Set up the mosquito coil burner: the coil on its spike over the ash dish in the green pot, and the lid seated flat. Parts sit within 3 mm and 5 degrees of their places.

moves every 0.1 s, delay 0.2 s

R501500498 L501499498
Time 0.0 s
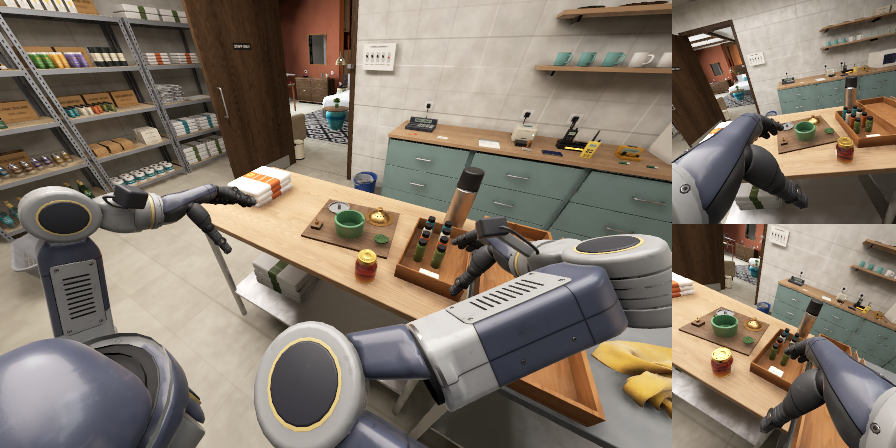C537 R561583325472591529540483590096t515488623i521606624m504606625r487607622l472604602e496562268 L449572343557581518479535409096t515512623i521394624m504394625r487393622l472396602e402610280

hold
Li501500500r500511501l500502501
R501499499 Li502500500m501500500r500542494l502524507
Li502500500m502500500r502563467l506554496
Lr503549448l507560468
Lr502521458l505536455
Ll501510466
Ll500499485
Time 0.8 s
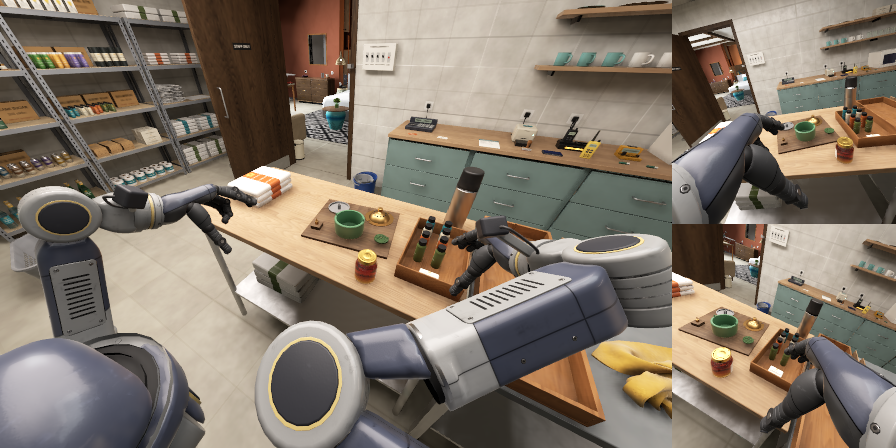C537 R561583325472591529540483590096t515488623i521606624m504606625r487607622l472604602e496562268 L449572343556581518479535409096t515512623i523395624m506394625r489458589l477452596e402610280

Lr500500498l500499496
R500497498 L501497499r500500498l500499497
R500492498e500493499 L500492499r500500498e500493500
R501485499e500485500 L500485498r500500498e501485499
R501479498e500479500 L501478498e500479500
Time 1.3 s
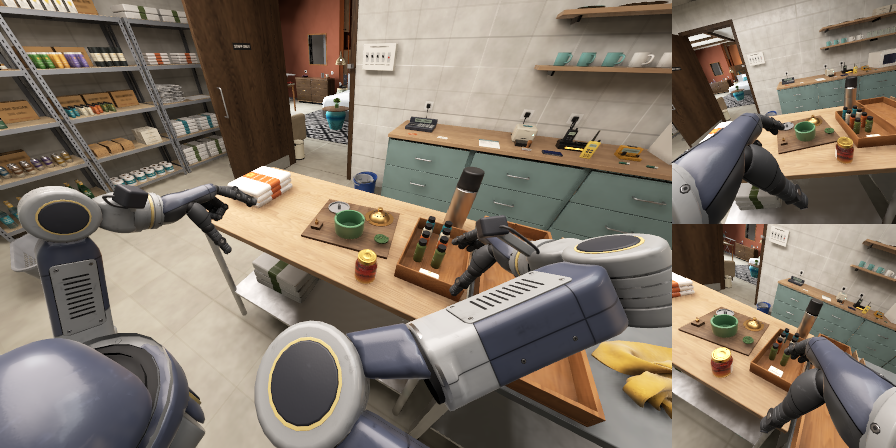C537 R561583325472591529540483590096t515488623i521606624m504606625r487607622l472604602e496562268 L449572343556581518479535409096t515512623i523394624m506394625r490461569l478461561e401610281

R501474498e500478500 L501473498r500499499l501500500e498475503
R501474498e500478500 L501474498r500499499e498476503
R501478499e500480500 L501478499e500479501
R500481499e500481500 L501480499e501481500
R501480499e500480500 L500479499e500480500
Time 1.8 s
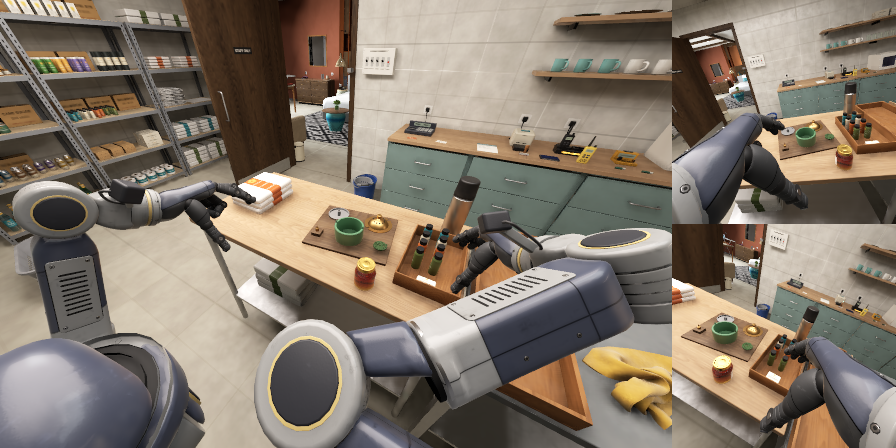C537 R561581325472591529540483590096t515488623i521606624m504606625r487607622l472604602e496560268 L449570343556581518479535409096t515512623i523394624m506394625r490460567l479461559e401608281

R501480498e500480500 L500479498e500481500
R501480498e500481500 L501480498e501481500
R500480498e500481500 L501480498e501481499
R501480498e499480499 L501480498e501481499
R501484498e499482499 L501483498e503484498
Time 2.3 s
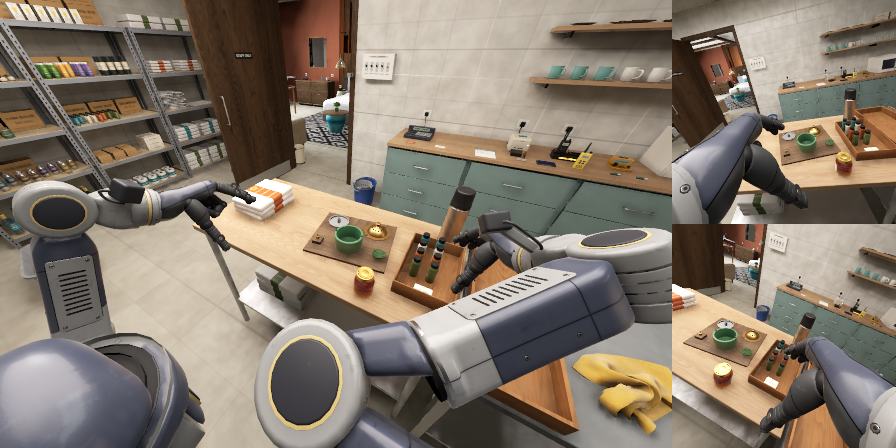C537 R561581325472591529540483590096t515488623i521606624m504606625r487607622l472604602e497561268 L449570343556581518479535409096t515512623i523394624m506394625r490460566l479461559e401609281

R501490499e499488499 L501490498e503490497
hold
hold
R500499498
hold
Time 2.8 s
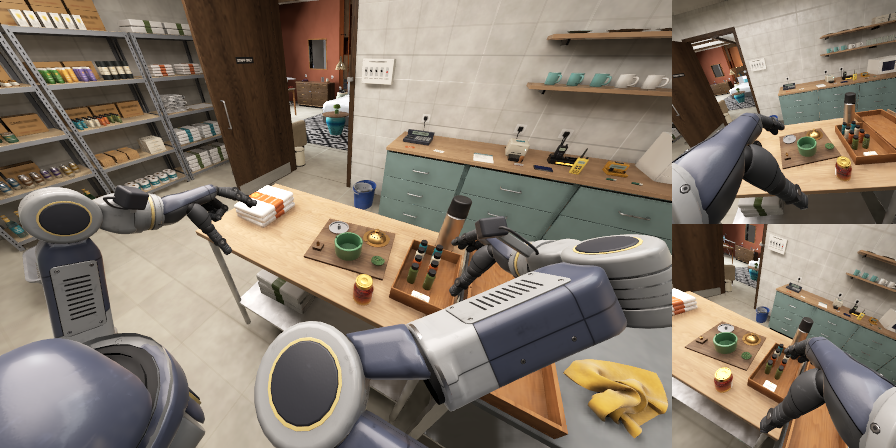C537 R561583325472591529540483590096t515488623i521606624m504606625r487607622l472604602e496562268 L449572343557581518479535408096t515512623i523394624m506394625r490460566l479461559e402611280

R501499498
B501502498
B504509489
B509518476
B515528463
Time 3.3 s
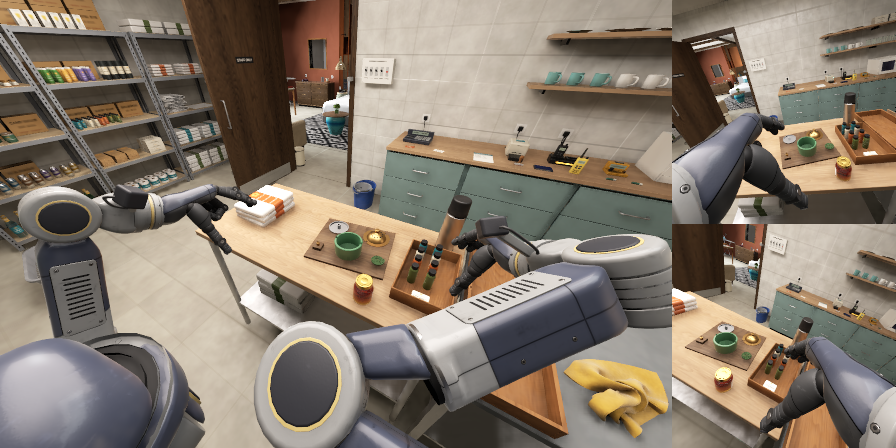C537 R561583325472591529540483590096t515488623i521606624m504606625r487607622l472604602e496562268 L449572343556581518479535409096t515512623i523394624m506394625r490460566l479461559e401611280

B520537452
B524544443
L498501503 B527549437
B529551433
B529551432
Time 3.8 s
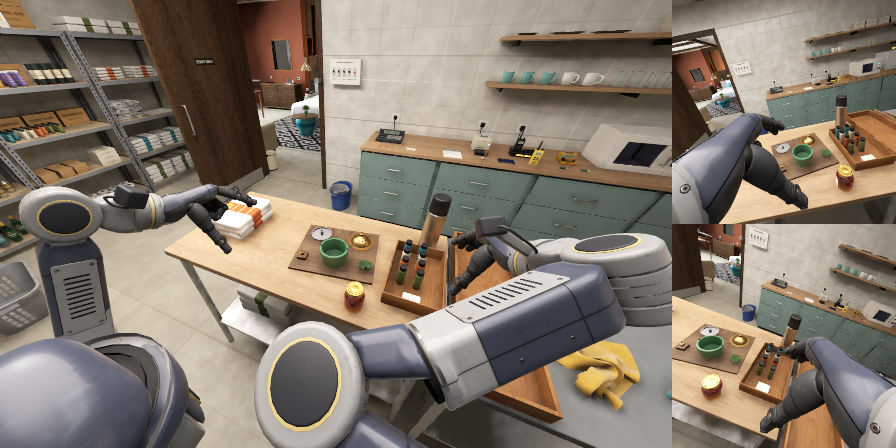C537 R560583325472591530540483590096t515488623i521606624m504606625r487607622l472604602e496562269 L449572343556581518479535409096t515512623i523394624m506394625r490460566l479461559e401611281

B528550433
B526547437
B523542445
B519535455
B514526465
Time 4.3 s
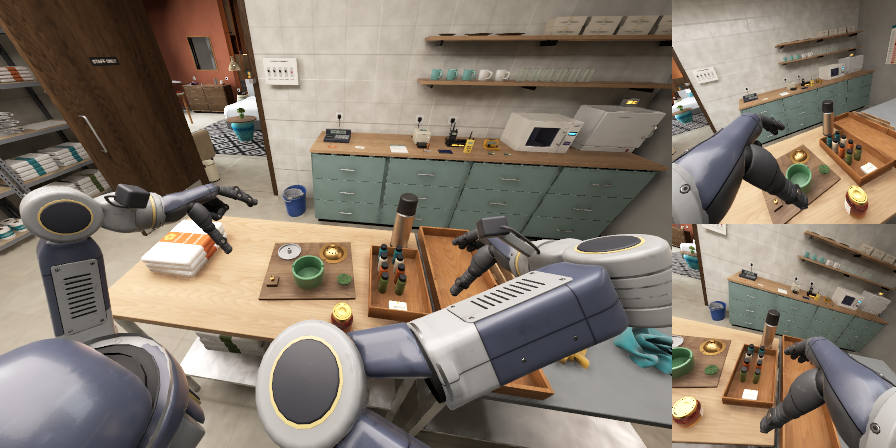C537 R561583325472591529540483590096t515488623i521606624m504606625r487607622l472604602e497562268 L450572343557581518479535408096t515512623i523394624m506394625r490460566l479461559e402610280

B508516478
B503507491
hold
hold
hold
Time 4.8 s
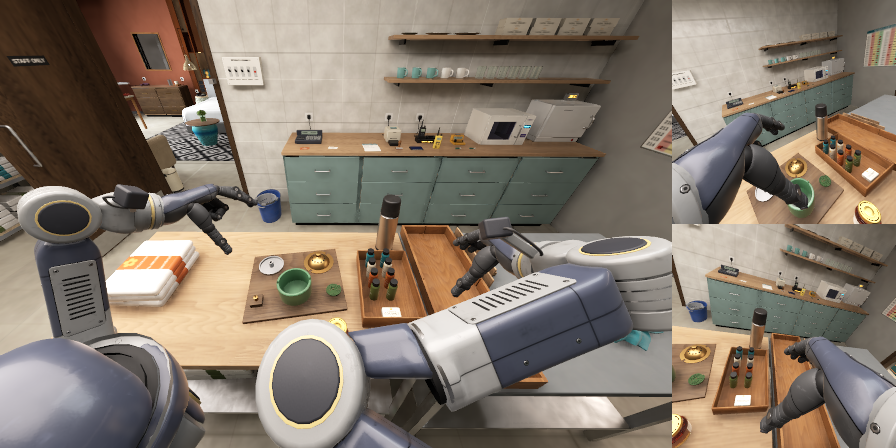C538 R561583324472591529540483590096t515488623i521606624m504606625r487607622l472604602e497561267 L450572342557581517479534408096t515512623i523394624m506394625r490460566l479461559e402610279

hold
hold
hold
hold
hold
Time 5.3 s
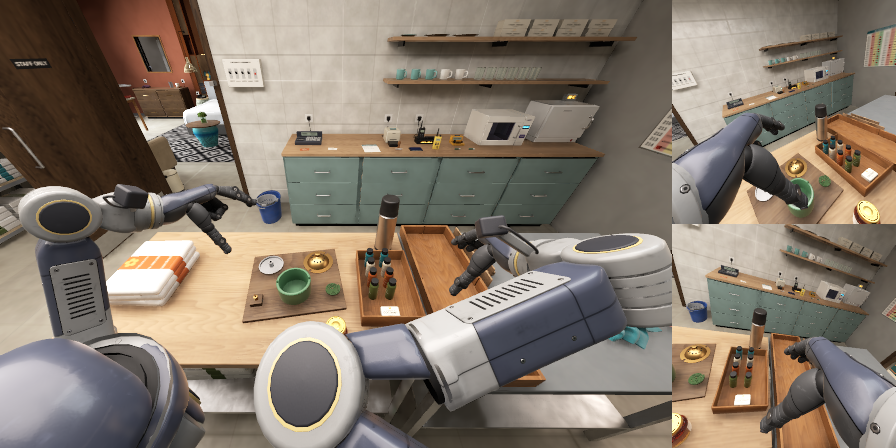C537 R560583325472591529540483590096t515488623i521606624m504606625r487607622l472604602e496562268 L449572343557581518479535409096t515512623i523394624m506394625r490460566l479461559e402610280

hold
L500502504500500501500t500496501i500507501m500504500
L498507511500499502500t500488501i500515501m500512500
L496514522501499503500i500514500m500512500
L494520531501498505500t500487500i501511500m500512500
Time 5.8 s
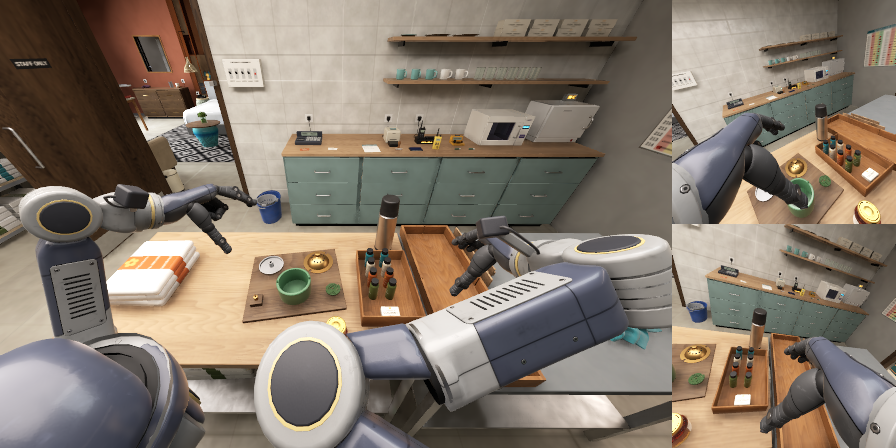C537 R561583325472591529540483590096t515488623i521606624m504606625r487607622l472604602e496562268 L449572344556581518479535409096t515511623i523397625m506395625r490460566l479461559e402610281

L493524538501497506500t500488500i501512500m500512500
L492526542501497507500t500487500i500513500m500512500
L491527543501497507500t500487500i500512500m500512500e505500509
L491528544502497507500t500489500i500505500m500512500e504499509
L491529543502497507500t500491500i500505500m500505500
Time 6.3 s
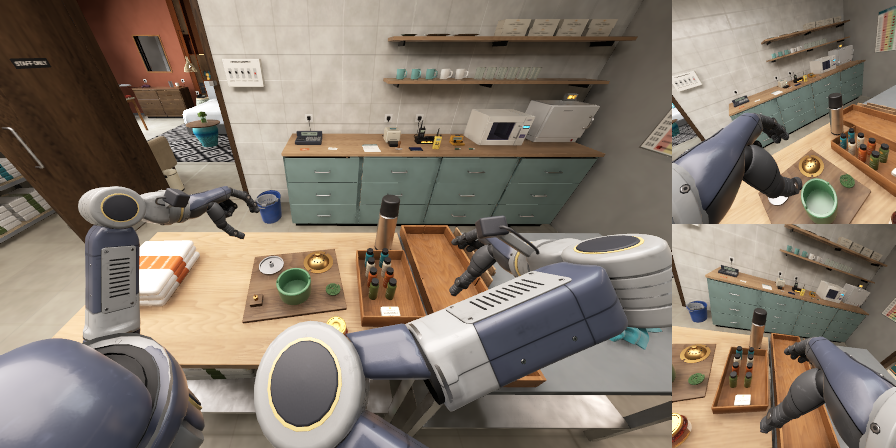C537 R561583325472591529540483590096t515488623i521606624m504606625r487607622l472604602e496562268 L445584362548585520479533408058t515491624i524420625m506416625r490460566l479461559e405612284

L492530542502497508500t500498500m500505500
L492532540502496508500t500497500i500503500m500503500
L493536537502496508500t500496499i500503499m500503499r500500499
L494540533502496508500t501482496i499509498m500509497r500500497l500500498
L495542530502497508500t500497500i500502500m500502500r500500499l500501500e509504505
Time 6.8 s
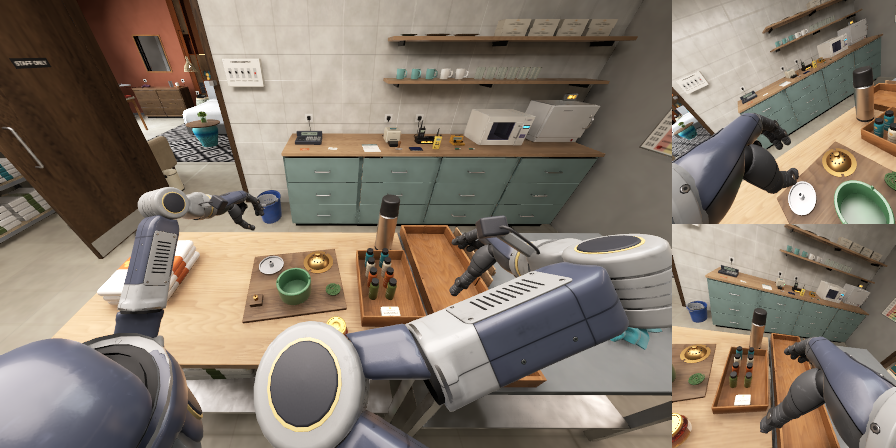C537 R561583324472591529540483590096t515488623i521606624m504606625r487607622l472604602e496562268 L440599384536590523479532408037t515480624i524428625m506427625r490460566l479461559e409612290

L495545525502497508500t501490498i499505500m500506499r500500498l500500499e509505503
L496548521502496508500t499509502i500495501m501496502r500500502l500500501e511508501
L498550516502496508500e512511500
L499551512502497508500e513512498
L500548508502497507500e513511497
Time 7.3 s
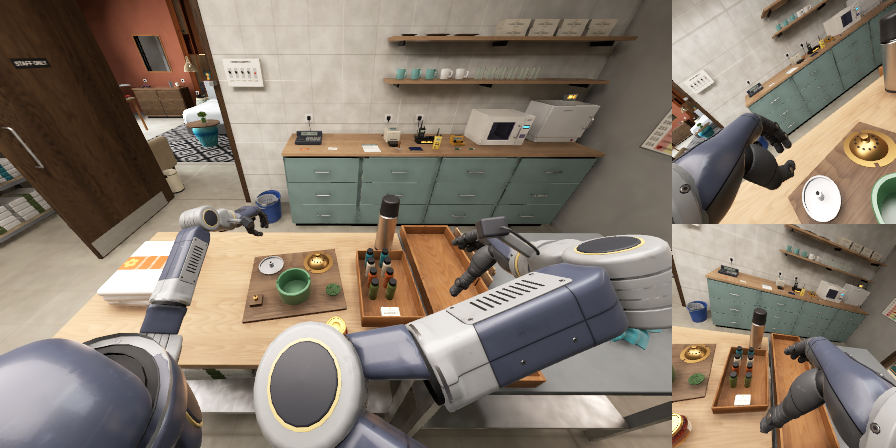C537 R561583324472591529540483590096t515488623i521606624m504606625r487607622l472604602e496562267 L436626402520594527480531407020t516469623i523434625m506434624r490460565l479461558e414615293

L500543504502497506500e511510496
L501531500501498504500
L501518499500499503500
L501507499
hold
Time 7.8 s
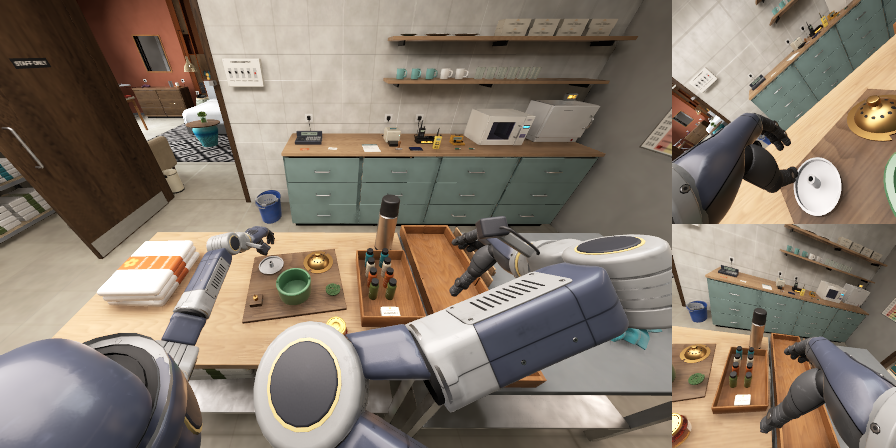C537 R561583324472591529540483590096t515488623i521606624m504606625r487607622l472604602e496562267 L435649407508595530480531407033t515477624i523429625m507429626r490460566l479461559e420620291

hold
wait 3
L501497497
hold
hold
hold
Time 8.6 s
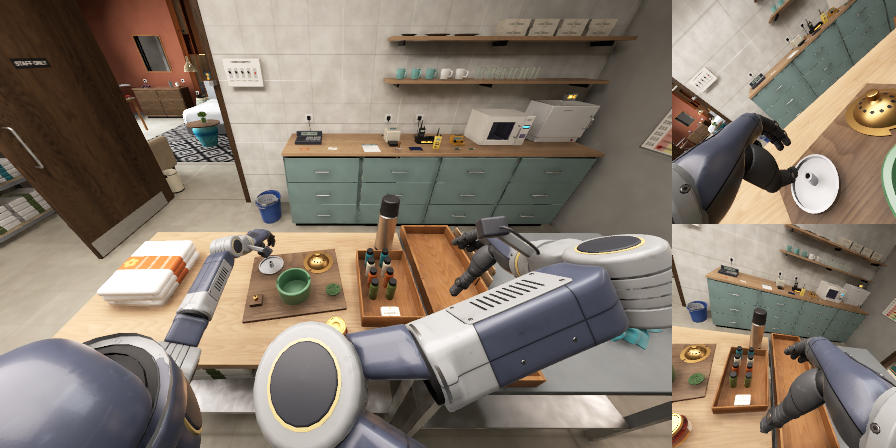C537 R560583324472591529540483590096t515488623i521606624m504606625r487607622l472604602e496562267 L435652407506595530480530407033t515477624i523429625m507429626r490460566l479461559e420621290

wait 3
L500504499498500500500
L499511499495500501500
L499521499491499502500
L499528499488499503500
L499527498489500503500
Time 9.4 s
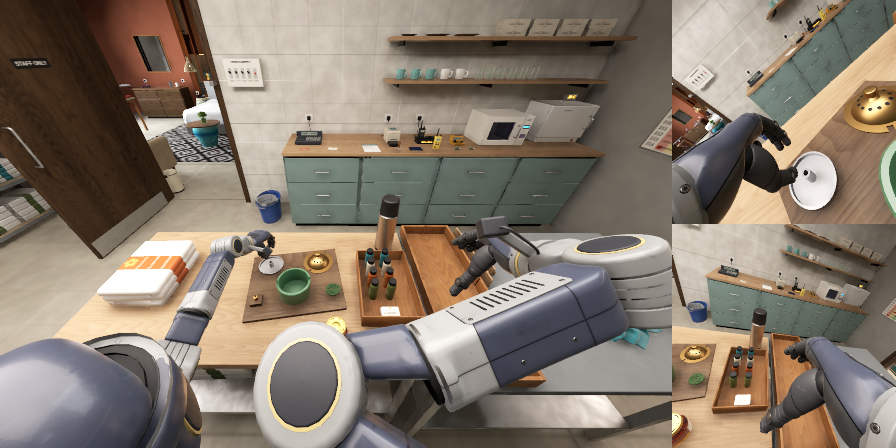C537 R560583324472591529540483590096t515488623i521606624m504606625r487607622l472604602e496562268 L435654407506596526480527406033t515477624i523429625m507429626r490460566l479461559e420620292

L499521498493500502500
L500515498
L501510499
L500505498500500500500
L500501498
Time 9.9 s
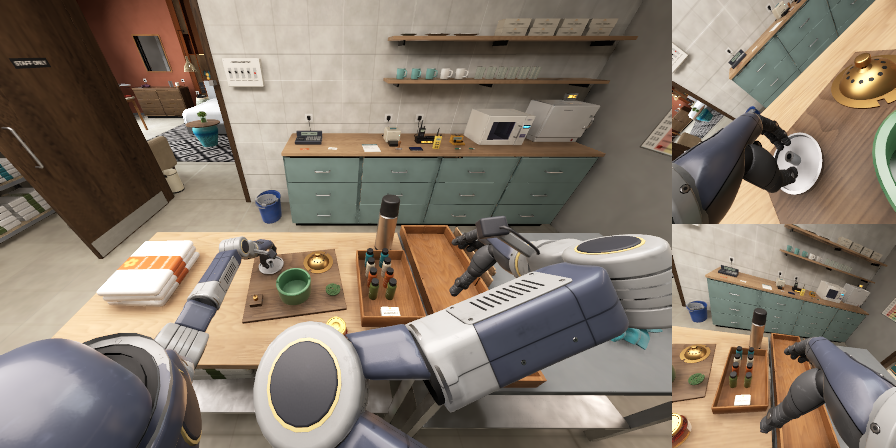C537 R561583324472591529540483590096t515488623i521606624m504606625r487607622l472604602e496562267 L434668406502599511480511403033t515477624i523429625m507429626r490460566l479461559e422617297

hold
hold
Lt500494500i500504500m500506500
hold
Lt500494500i500504500m500506500
Lt500495500i500504500m500506500
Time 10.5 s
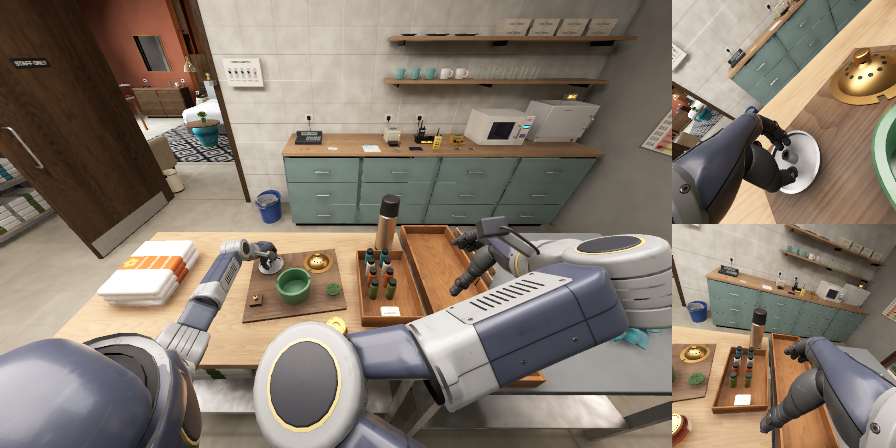C537 R560583324472591529540483590096t515488623i521606624m504606625r487607622l472604602e496562267 L434669406502599511480511403031t515476624i523430625m507431626r490460566l479461559e423617298

Lt500496500i500504500m500506500
Lt500496500i500504500m500506499
Lt500496500i500505500m500506499
Lt500495500i500505500m500506500
Lt500499500i500501500m499501500
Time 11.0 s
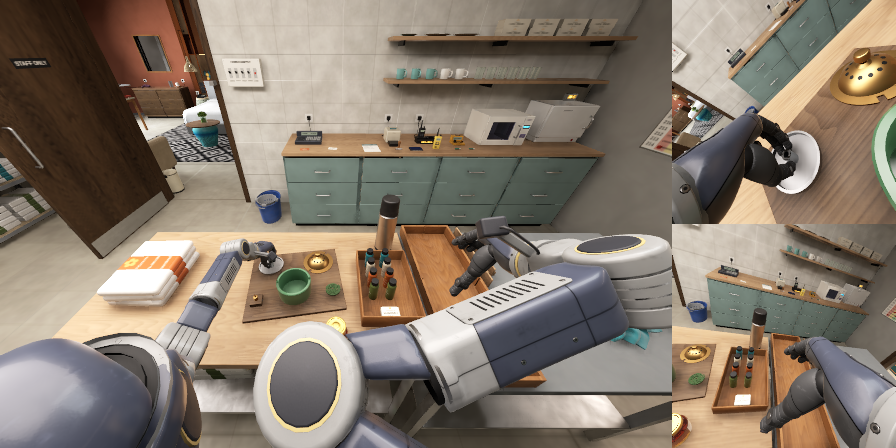C537 R560583324472591529540483590096t515488623i521606624m504606625r487607622l472604602e496562267 L434669406502599511480511403014t515468625i523437625m507441626r490460566l479461559e423617298

Lt501493498i500502499m499502498r500500499
Lt501487496i499504498m499504497r500500497l501500497
Lt502485495i499506498m500506497
Li499507497r500500497
Lt501486495i499508497m500507497r500500497l501500497
Lr500500497
